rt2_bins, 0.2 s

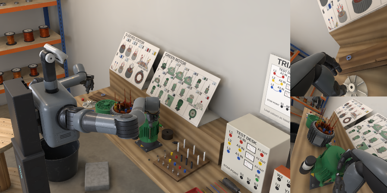R 526 -165 179, 0 0 -100, 59 81 0, 7, tips 17 29 107, 25 62 108, 6 44 75, -13 40 66. L 452 506 119, 0 0 -100, -70 -72 1, 36, tips 17 -20 123, 26 -73 125, 6 -73 125, -13 -40 67. Base. Camera -402 -1595 1292, 46 74 -48, 85 -53 0

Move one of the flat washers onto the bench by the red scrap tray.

0 128 128 128 128 128 128 253 128 131 128 128 125 128 128 128 128 128 128 128 128 128 128 128 128 128 158 128 128 128 128 128 128 128 128 128 128 128 128 128 128 128
